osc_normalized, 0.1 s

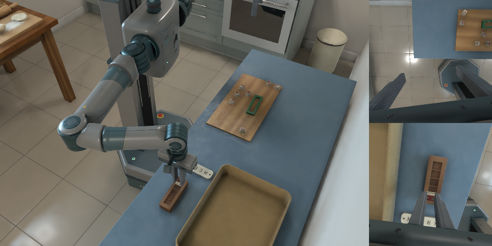R 407 -590 874, 0 2 -100, -99 11 0, 19. L 448 341 1113, 0 0 -100, 0 -100 0, 128. Base. Camera 678 -1167 1890, -26 62 -74, 93 37 -1

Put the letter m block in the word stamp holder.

[-0.019, -0.087, -0.015, 0.002, -0.001, -0.013, 0.84, 0.000, -0.002, 0.000, 0.000, 0.000, 0.000, -1.00, 0.000, 0.000, 0.000]
